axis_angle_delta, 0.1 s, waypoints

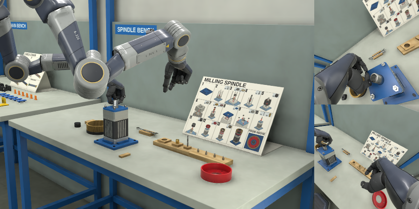R 464 -351 1152, -8 33 -94, 96 26 1, 12, tips 15 28 125, 15 66 125, 6 44 74, -10 40 66, -21 39 60. L 542 33 1013, 1 -1 -100, -100 -10 -1, 1, tips 17 -34 107, 18 -57 109, 6 -43 74, -10 -40 66, -21 -39 59. Base. Camera -478 -1222 1382, 70 68 -22, 70 -71 1

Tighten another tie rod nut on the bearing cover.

right position: -0.1 0.0 0.1; rotation: -0.98 0.22 -0.03 0.1; gripper: 1.2; thumb: 0.0 0.0 0.0; index: 0.0 0.0 0.0; middle: 0.0 0.0 0.0; ring: 0.0 0.1 0.0; little: 0.1 0.0 0.0
left position: -0.2 0.2 -0.3; rotation: 0.17 0.09 0.98 3.2; gripper: 0.0; thumb: 0.1 -0.2 -0.2; index: 0.0 0.3 -0.1; middle: 0.0 0.0 -0.1; ring: 0.0 0.0 -0.1; little: 0.0 0.0 -0.1
base: 0.0 0.0 0.0
